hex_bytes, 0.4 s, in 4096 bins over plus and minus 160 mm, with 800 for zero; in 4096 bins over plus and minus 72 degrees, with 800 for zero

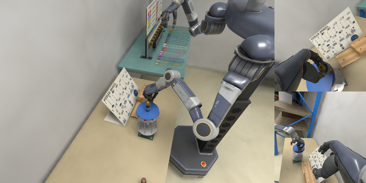R 201 381 993, -3 91 -42, -82 -26 -50, 56, tips 15 11 124, 24 82 125, 7 82 126, -10 40 66, -21 39 60. L 62 700 646, 0 100 0, 96 -1 -29, 16, tips 16 -31 124, 24 -62 125, 6 -62 125, -9 -40 60, -21 -40 54. Base. Camera 1753, -3 71 71, 100 4 0

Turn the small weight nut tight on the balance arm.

8058078028008008006AE8008008008008008008008008008008008008008008007F58128057F67FFCAEFC67FC80F8087FD7F780C8008008007F47F47E37FD7FE7ED800800800
